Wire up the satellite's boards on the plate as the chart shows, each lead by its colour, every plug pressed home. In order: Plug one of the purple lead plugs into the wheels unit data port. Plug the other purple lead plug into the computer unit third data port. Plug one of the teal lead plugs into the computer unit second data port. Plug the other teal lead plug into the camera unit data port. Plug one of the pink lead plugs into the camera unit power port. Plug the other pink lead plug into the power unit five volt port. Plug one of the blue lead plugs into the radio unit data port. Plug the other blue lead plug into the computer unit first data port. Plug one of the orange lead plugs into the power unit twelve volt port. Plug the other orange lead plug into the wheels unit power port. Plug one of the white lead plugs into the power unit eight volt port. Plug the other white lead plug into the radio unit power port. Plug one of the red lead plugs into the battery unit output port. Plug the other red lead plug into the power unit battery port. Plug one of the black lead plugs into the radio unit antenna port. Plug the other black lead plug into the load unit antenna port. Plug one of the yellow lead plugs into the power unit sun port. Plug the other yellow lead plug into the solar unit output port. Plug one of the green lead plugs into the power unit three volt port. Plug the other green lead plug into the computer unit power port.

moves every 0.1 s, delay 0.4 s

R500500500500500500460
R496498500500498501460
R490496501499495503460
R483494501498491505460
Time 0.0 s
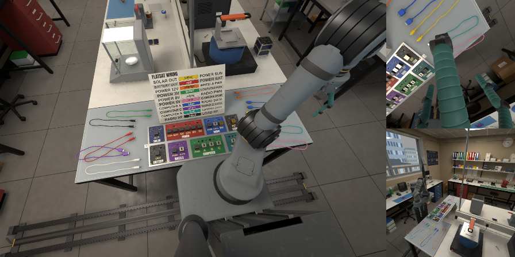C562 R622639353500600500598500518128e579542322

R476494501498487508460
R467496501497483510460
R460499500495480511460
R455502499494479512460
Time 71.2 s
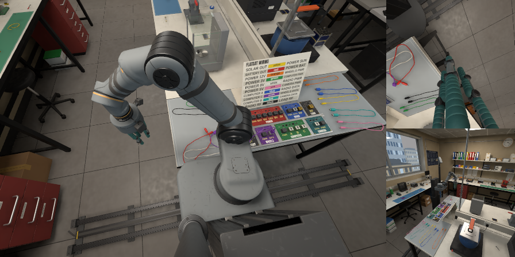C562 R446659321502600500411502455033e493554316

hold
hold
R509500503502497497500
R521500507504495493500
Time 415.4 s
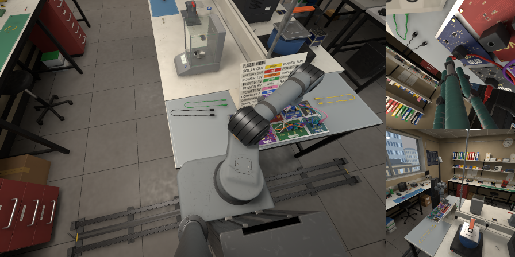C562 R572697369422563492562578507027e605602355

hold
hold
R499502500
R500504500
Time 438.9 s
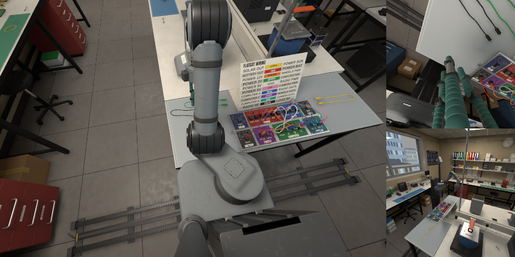C562 R508652362498595469508531595033e512548337

B503448499
B503441499
B502438499
B502437500
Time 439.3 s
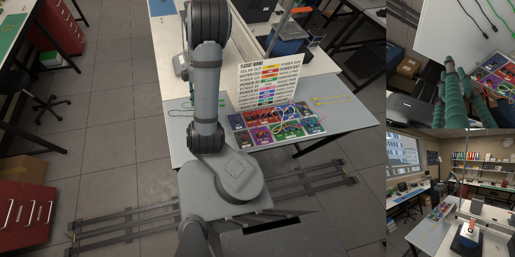C562 R509652362499595470508530595033e514548337

B502440500
B503445500
B503453499
B501463499
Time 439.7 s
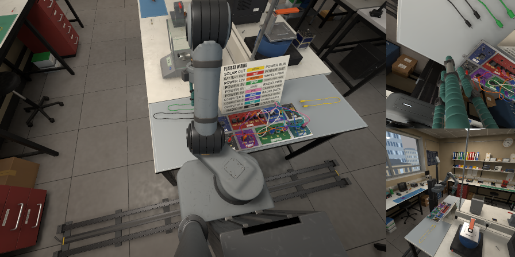C562 R509652362498595469508531595033e513548337

B500476500
B501489500
hold
hold
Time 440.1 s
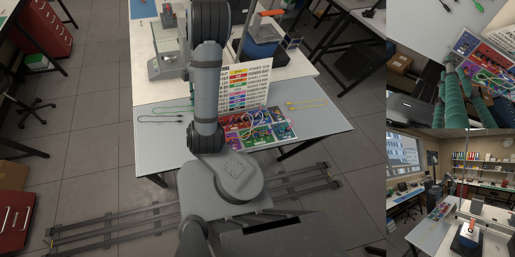C562 R508652362498595470508531595033e512548337

hold
hold
hold
R500500501
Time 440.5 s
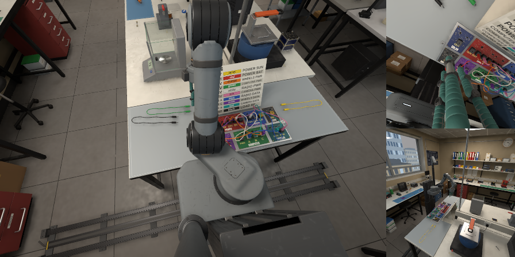C562 R508652362498595470508531595033e512548337

hold
hold
hold
R497500500499496500500
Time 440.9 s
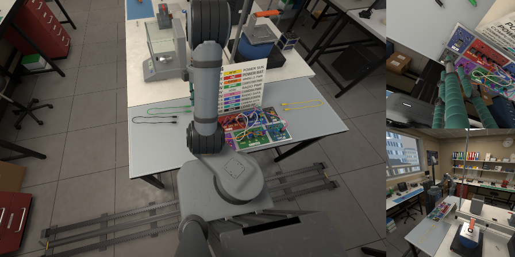C562 R508652362498595470508530595033e512548337

R492501500497492500500
R487502500495487500500
R484503500494484500500
R481503500493480500500
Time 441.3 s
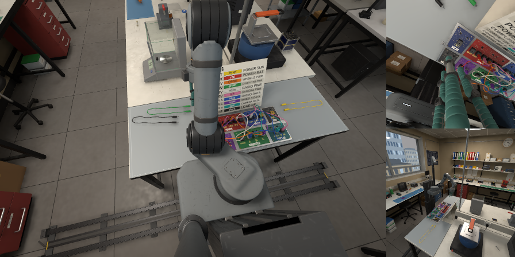C562 R508652362498595470508530595033e513548337

R479503500491477499500
R478504500491476497500
R478505500492476497500
R478505500492475496500
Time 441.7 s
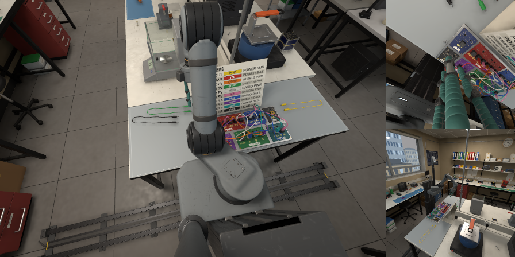C562 R503653362504593464491537593033e508551342

R478506499492475495500
R479508500493476495500
R479509500493476495500
R480509500494476494500
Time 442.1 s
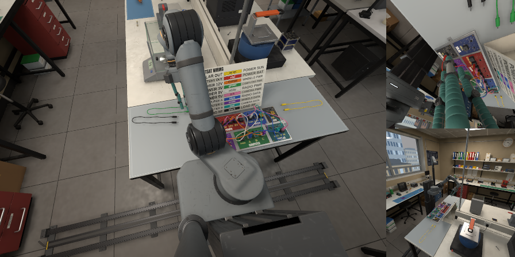C562 R494654362522587456462549578033e496559348

R480511500495475493500
R480513500496475493500
R481514500497475492500
R482516500497476492500
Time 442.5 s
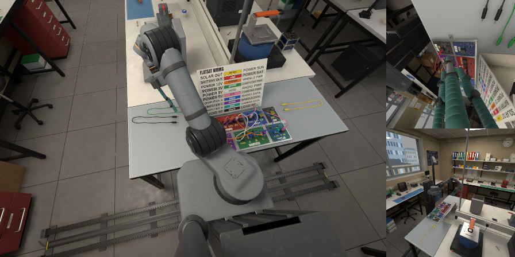C562 R485657362545580459441561554033e481570350

R482518500498476492500
R482520500499475492500
R483522501500475492500
R484525501500475492500
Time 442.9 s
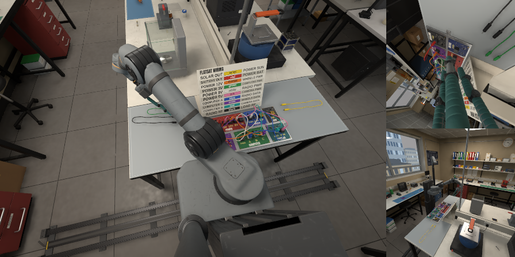C562 R477662362564572472434569529033e465582345

R484528501501475492500
R485532501502475493500
R487535501503475493500
R490537502503478494500
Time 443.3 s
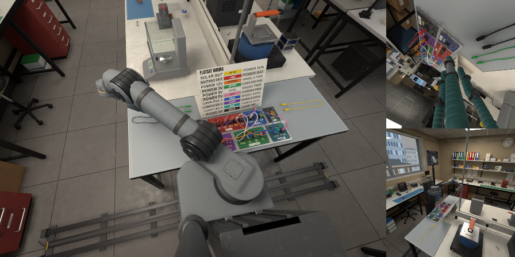C562 R469671362579561500439579500033e452595335

R493536502502482496500
R498530503501489498500
R501522503500494500500
R501512503
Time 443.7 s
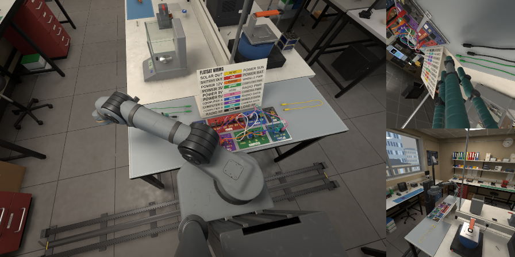C562 R463685362580550532454587481033e443608322

R500504501
hold
hold
hold
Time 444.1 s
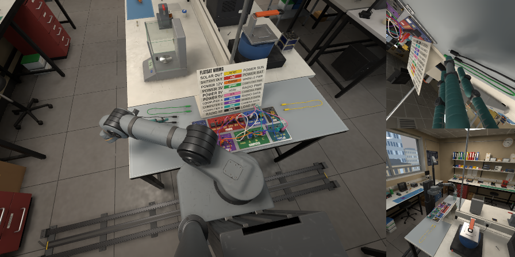C562 R461698363575545548462589476033e441619316

hold
R510504506
R520508512
R523510514
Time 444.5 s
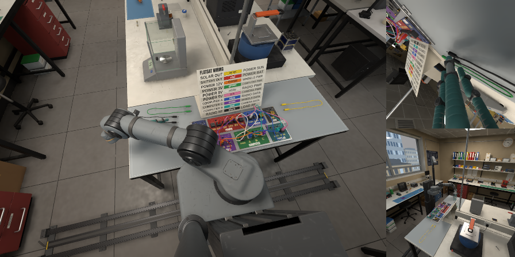C562 R461699363575546548462589475033e441619317

R519510512
R512510507
R506509504
R502507502
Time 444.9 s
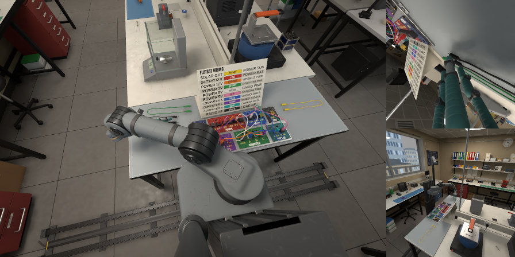C562 R467701367575546548462589475033e442619319

R501505501
hold
hold
R500504500500500500477
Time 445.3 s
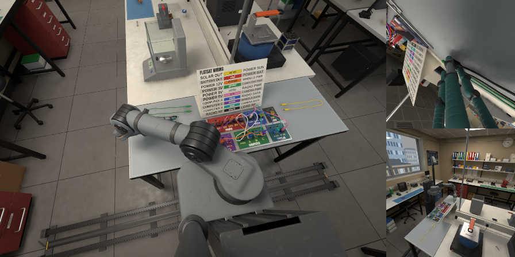C562 R471705370575546548462589475033e445621323

R500506500
hold
hold
hold
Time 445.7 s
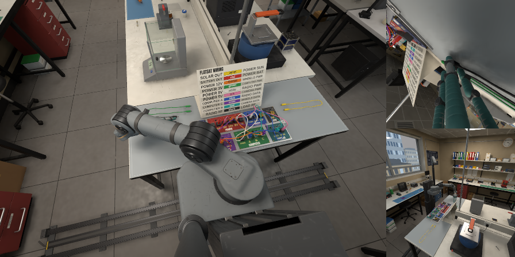C562 R471706370575545548462589476033e445622323

hold
hold
R501502501
hold
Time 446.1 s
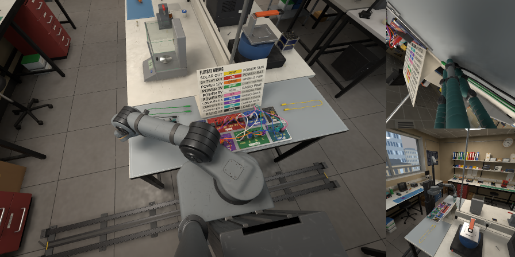C562 R471706370575545548462589476017e445624323

R501502501499500500504
hold
hold
hold
hold
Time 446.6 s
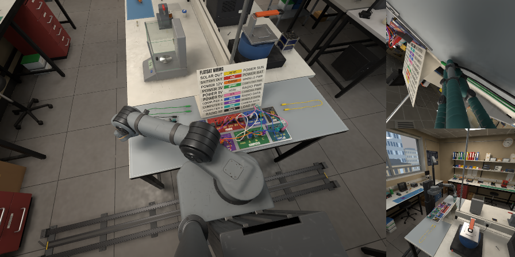C562 R471707370575545548462589476016e445624323

hold
hold
hold
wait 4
R501493501
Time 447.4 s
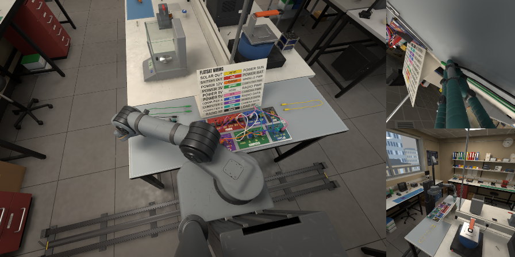C562 R471707370575545548462589476015e445624323

R501482501
R500469501500500501500
R499459501501502502500
R500449503501505505500
R500445506502508509500
R501456509503512514500
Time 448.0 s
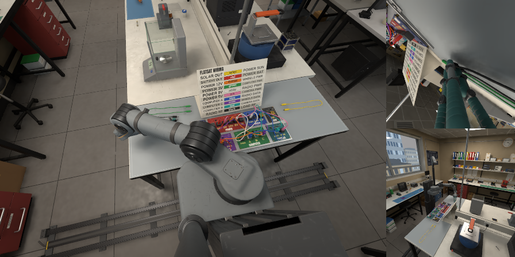C562 R472703370575546548462589475015e445619323

R501468511504516518500
R501474512506518519500
R501475510507518519500
R502474507507519518500
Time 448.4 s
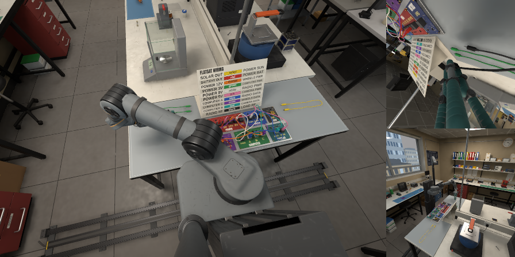C562 R471683372572552545452585479015e448595326

R503472506507519517500
R504470505507520516500
R504469504507521515500
R504469502508521514500
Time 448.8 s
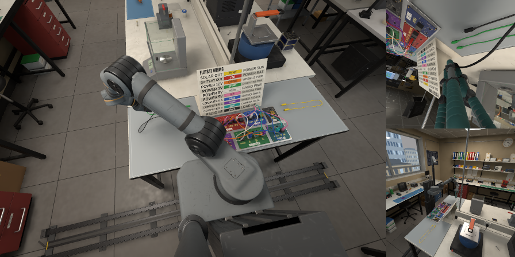C562 R472670376565569533427568500015e459577332

R505468500509522513500
R505465497510522510500
R507463494511523507500e516480486
R508462490514523504500e511482480
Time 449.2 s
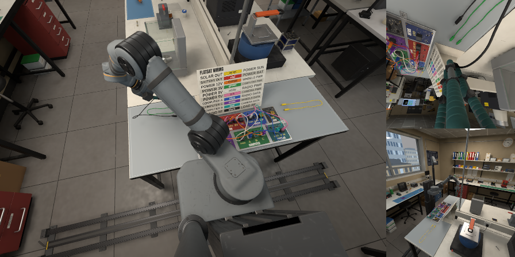C562 R473657378554581523417546530015e472563334

R508461485516521500500
R508461481518518496500
R509463478520515493500
R509467475523512490500
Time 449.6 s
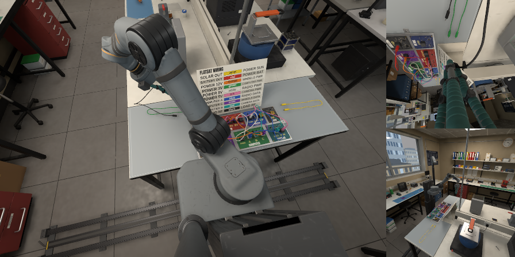C562 R475642377546587519426525563015e483553330

R509470474524509489500
R509472473525506489500
R509474473525503489500
R509476473525500489500
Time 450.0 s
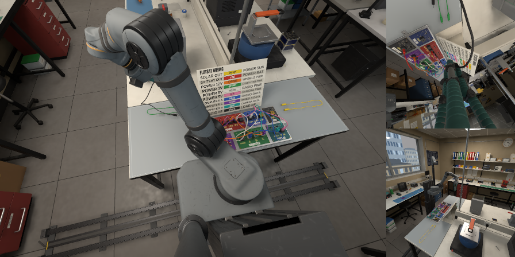C562 R479627370551582526445508583015e486546318

R508479473525498489500
R507482473525496489500
R506481475524495489500
R505467480520494491500
